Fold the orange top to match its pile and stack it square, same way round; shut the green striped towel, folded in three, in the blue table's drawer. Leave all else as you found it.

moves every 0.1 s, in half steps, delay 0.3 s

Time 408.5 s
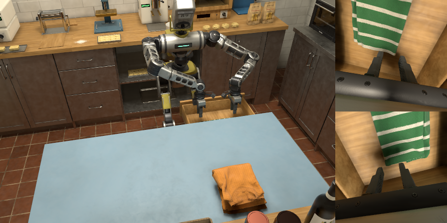C538 R546794614503599490519490402036e478709624 L602796625502599490481510598036e638736692

R500528500501500502500 L500524500
R500528500 L500524500
R500526500 L500524500
R500526500 L500524500
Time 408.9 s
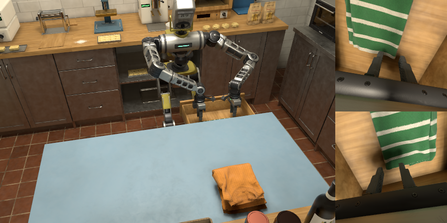C538 R546801614503599490519490402036e480713624 L602802625502599490481510598036e637738692

R500526500 L500524500
R500526500 L500522500
R500522500 L500520500
R500514500 L500512500
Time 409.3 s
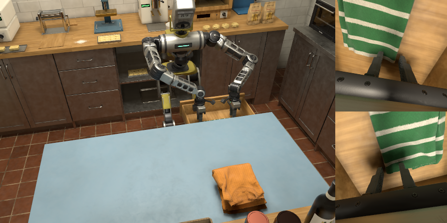C538 R546807614502600490519490402036e482717625 L602807625502599490481510598036e636740692

L500504500
hold
hold
R500500500
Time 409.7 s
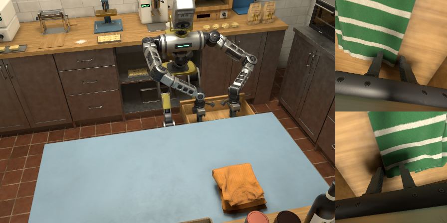C538 R546811614502600490519490402036e482720626 L602811625502599490481510598036e635741692

R500502500 L500502500
R500504500 L500504500
R500506500 L500504500
hold
R500502500 L500502500
R499504498 L500504500
R499506498 L500504500
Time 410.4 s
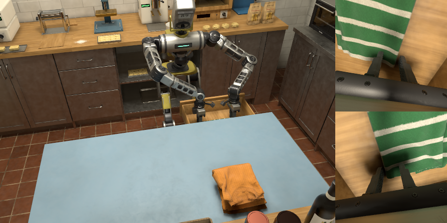C538 R546811614502600490519490402036e483721626 L602811625502599490481510598036e635741692

R500506500500500500495 L500502500500500500495
R502506499497500499500 L499504498
R501506497497500499491 L499504498500500500495
R501506497497500499500 L501504497497500499500
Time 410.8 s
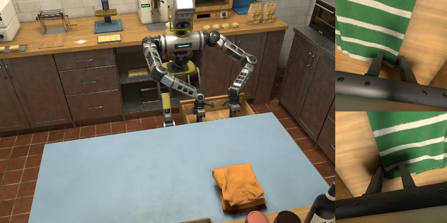C538 R546812614502600490519490402036e483722626 L602812625502599490481510598036e635742692

R499504496497500499495 L501504497497500499495
L501506497
R501504496496502501495 L501506497498500501495
R500506494 L501504497497500499500
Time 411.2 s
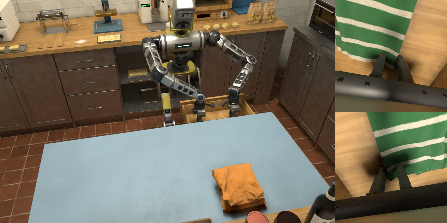C538 R546812614502599489519489402026e483722626 L602812624502599489481511598026e635742692

R501506496497500499494 L501504496497500499494
L501504496497500499500
R501504496497500499497 L501504496496500499497
R500504494496500499500
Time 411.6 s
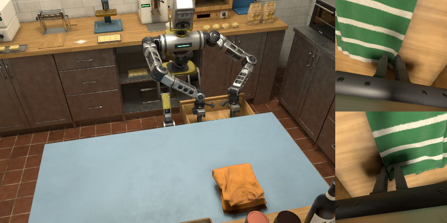C538 R546813614502599487519487403016e483722626 L602813624502599488481512597016e635742692

R499506496 L503504495498500501495
R499506498498500501500 L503504495497500499500
hold
L500506500
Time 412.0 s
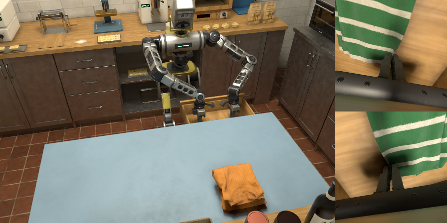C538 R547812613503599485519485403007e483721626 L602813624503599486481514597006e635742693

hold
hold
R499504498500500500500
hold
hold
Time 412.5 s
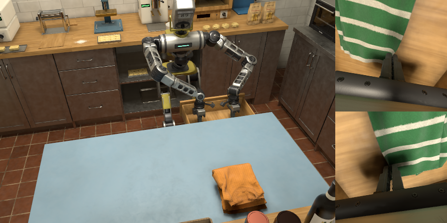C538 R547812613503599484519484403006e483721626 L602813623503599485482516597002e635742693

R499498496 L499500498
R499492496 L499492498499500503500
R500486494 L501484497
R501478496500500500495 L501478497
R501476496 L501476496
R501476496 L501476496
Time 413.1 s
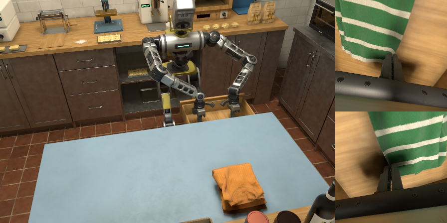C538 R547811612503599484519484403004e483721626 L602812623502599484481516597002e635742693

R501478496 L503476495
R501478496 L503476495
R501482496 L501482496
R501486496 L499486496
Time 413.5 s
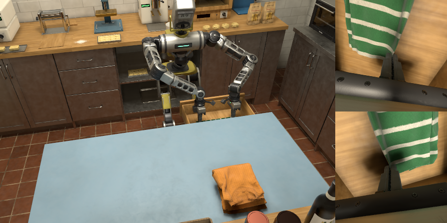C538 R547807611503599484519484403002e482718625 L602807622502599484481516597002e636740693

R501492497 L499492496
hold
R500500500 L500500500
hold
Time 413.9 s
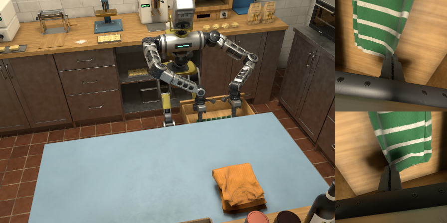C538 R547802610503599484519484403002e481715625 L603802621502599484481516597002e637738692

R500498500 L500498500
R501490496 L503490495
R501482491 L503480491502498499500
R503476489502500499500 L503476489
R502472487 L500472487
R502468487 L502468487
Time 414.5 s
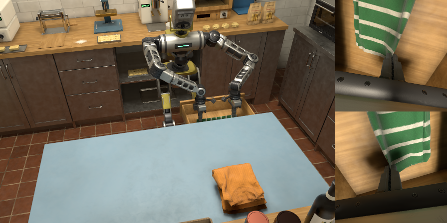C538 R547801610503599484519484403002e481714625 L603801621502599484481516597002e637738692

R502466487 L505466488
R505462488 L503464489502500499500
R503460489 L503460489
R501458491503500501500 L501458489
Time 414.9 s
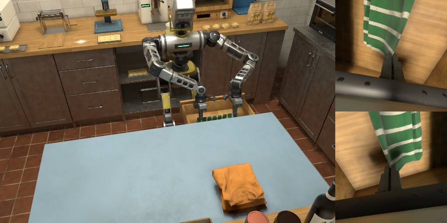C538 R547795607503599485519485403002e480712624 L603795618503599485481515597002e636736689

R502456493 L500456494503500501500
R501454497503500501500 L501454497
R500452500 L500452500
R499452503502500499500 L501452502502500499500
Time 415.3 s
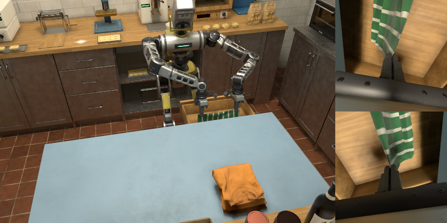C538 R548786605503599486519485403002e480707624 L604786616503599486481515597002e636734687

R499450503504500499500 L501450502504500501500
R499448503504500501500 L499448503
R501448502 L499448503503500501500
R499450504503500501500 L499448503
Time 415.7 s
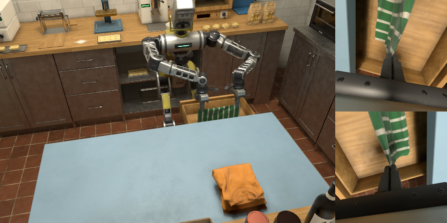C538 R548776604503599487519487403002e478702624 L604776615503599487481513597002e637730685

R499450504 L497450505504500499500
R498450507503500501500 L498450507504500499500
R497450511 L499450509504500501500e505472496
R497452516504500501500 L499452515e509462501
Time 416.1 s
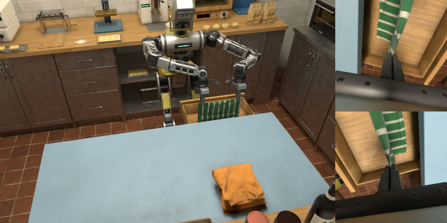C538 R548764605503599490519489402002e477696625 L604764616502599489480511597002e637726683

R496454520 L496452520503500501500e511462507
R495456525503500501500 L495456525504500501500e508466506
R496460527503500501500 L496460527504500501500e509466510
R496468527504500501500e494476506 L494468527e511468513
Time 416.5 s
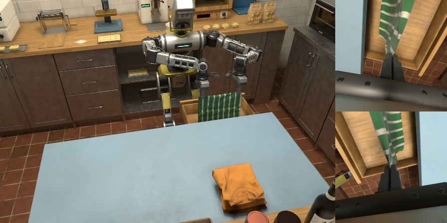C538 R547753608502600492519491402002e476691626 L604753618502600491481509598002e638720682

R494474527 L495474529503500501500e509470514
R495480529503500501500 L495480529504500501500e509474516
R495484531504500501500 L495484531504500501500e509482516
R495486531 L495486531
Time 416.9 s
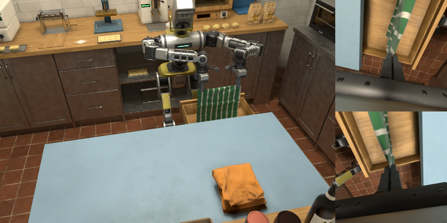C538 R547744613502600494519494402002e474686627 L602744624502600493481507598002e640712684

R493490532503500501500 L493490532503500501500
R493492530503500501500 L495492529503500501500
R495494525 L495494525
R499496515 L497496516502500499500
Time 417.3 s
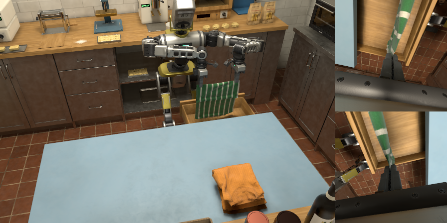C538 R545741620501600496519496402002e473683628 L601741631501600496481504598002e642708688

hold
hold
hold
hold
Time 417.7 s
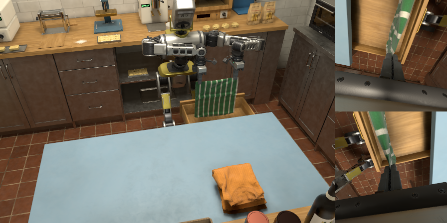C538 R544739625501600497519496402002e472681628 L600739636501600497481503598002e643708690

hold
hold
hold
hold
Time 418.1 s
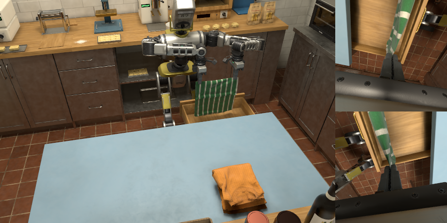C538 R544739625501600497519497402002e472681628 L600739636501600497481503598002e643708690

hold
hold
R498500501
hold
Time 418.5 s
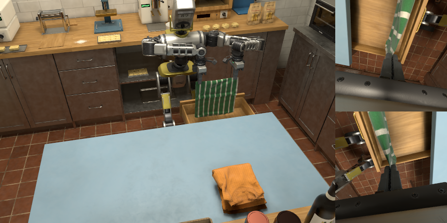C538 R544739625501600497519497402002e472681628 L600739636501600497481503598002e643708690

hold
hold
hold
hold
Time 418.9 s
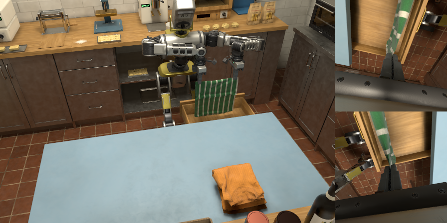C538 R544739625501600497519497402002e472681628 L600739636501600497481503598002e643708690

hold
hold
hold
hold
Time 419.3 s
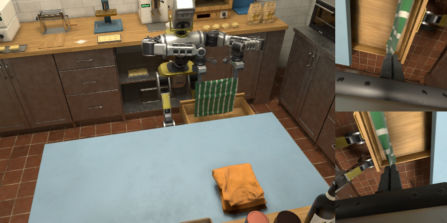C538 R544739625501600497519497402002e472681628 L600739636501600497481503598002e643708690

hold
hold
hold
hold
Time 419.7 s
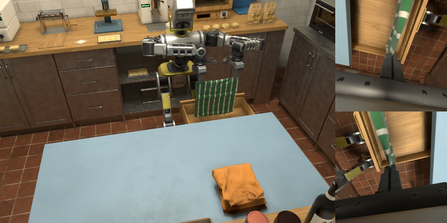C538 R544739625501600497519497402002e472681628 L600739636501600497481503598002e643708690

hold
R501508497 L501508497
R501516497502500499500 L501514496
R503518495 L500518494501500502500
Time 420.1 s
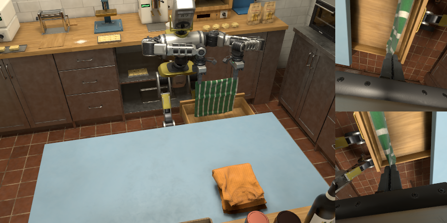C538 R544739625501600497519497402002e472681628 L600739636501600497481503598002e643708690

R501518491503500501500 L500520494
R501520491 L503520491503500501500
R501520489 L504518486
R503518484502500499500 L503518482
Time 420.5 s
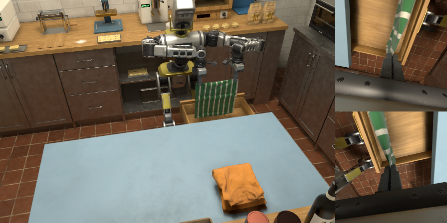C538 R544742624501600498519498402002e472683627 L600742635500600497481503598002e643709690

R504518480 L502518480502500499500
R505518477503500501500 L503518478
R505516475 L505518477
R504516473 L507516475
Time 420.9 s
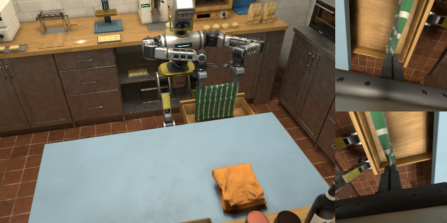C538 R545747621500600499519499402002e473686626 L601746632500600499481501598002e642710689

R504518473 L504516473
R503518472 L503516472
R505516471 L505518471
R506518473 L505518471
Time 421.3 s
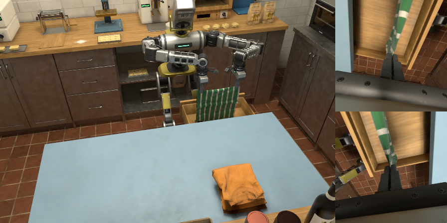C538 R546750616500600500519500402002e475689626 L602750626500600499481501598002e641712686

R506518473 L506518473
R505520471 L506520473
R505520471 L505520471
R506520473 L505520471
